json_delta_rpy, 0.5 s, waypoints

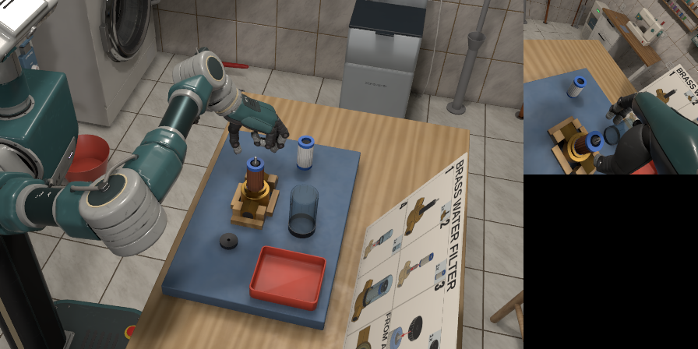R 490 92 196, 0 0 -100, 94 33 0, 56, tips 15 11 124, 24 82 125, 6 82 125, -10 40 66, -22 39 59. Camera 628 -849 1061, -9 70 -70, 99 15 1

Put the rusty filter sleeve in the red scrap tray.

{"arm": {"position": {"x": -0.5, "y": 0.4, "z": -48.9}, "rotation": {"roll": 0.0, "pitch": 0.0, "yaw": 0.1}, "grip": 0.40, "thumb": {"thumb_x": 0.3, "thumb_y": 11.0, "thumb_z": -0.1}, "index": {"index_x": 0.0, "index_y": -10.8, "index_z": 0.0}, "middle": {"middle_x": 0.0, "middle_y": -10.7, "middle_z": -0.2}, "ring": {"ring_x": 0.0, "ring_y": 0.0, "ring_z": 0.6}, "little": {"little_x": 1.0, "little_y": 0.0, "little_z": 0.0}}}
